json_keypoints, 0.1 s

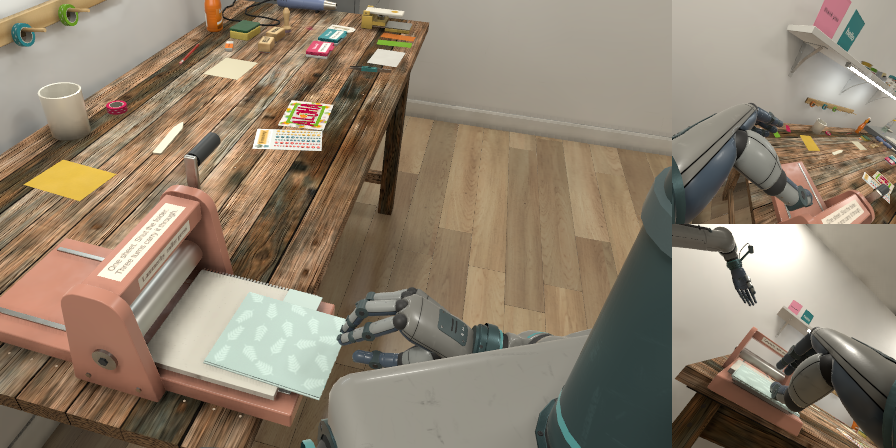R 345 39 81, 35 77 -53, 28 46 85, 20, tips 15 30 122, 21 65 123, 4 65 123, -12 65 119, -28 70 108. L 356 452 304, 76 -47 -45, -54 -84 -4, 93, tips 15 10 122, 21 -103 119, 4 -105 123, -13 -106 119, -28 -102 98. Camera -60 174 592, 77 -20 -61, -22 -98 4
{"right": {"points": [302.7, -53.1, 144.6, 339.5, 30.3, 64.1, 350.6, 48.4, 97.8], "thumb": [14.9, 30.0, 121.9], "index": [20.7, 64.8, 123.1], "middle": [4.0, 64.9, 122.9], "ring": [-12.3, 65.1, 119.3], "little": [-28.3, 70.2, 108.1]}, "left": {"points": [264.2, 508.0, 358.0, 325.4, 404.5, 301.9, 386.4, 499.6, 307.0], "thumb": [15.0, 9.7, 122.0], "index": [21.3, -103.4, 119.1], "middle": [4.0, -104.9, 122.9], "ring": [-12.6, -105.6, 119.4], "little": [-28.3, -101.5, 98.4]}}

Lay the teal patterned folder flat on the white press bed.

{"right": {"points": [304.4, -48.4, 144.5, 342.2, 36.8, 67.3, 351.6, 51.3, 94.6], "thumb": [14.9, 35.0, 121.9], "index": [20.7, 58.8, 122.1], "middle": [4.0, 59.9, 122.9], "ring": [-12.3, 60.1, 119.3], "little": [-27.9, 69.5, 108.1]}, "left": {"points": [264.2, 508.1, 358.0, 325.4, 404.6, 301.9, 386.4, 499.7, 307.0]}}
